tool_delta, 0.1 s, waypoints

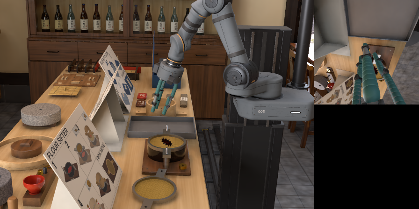R 17 625 1766, -28 96 3, 70 19 69, 42. Base. Camera 772, 1 32 95, 100 -2 0

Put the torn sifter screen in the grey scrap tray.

R445427508494482418500 B500500500
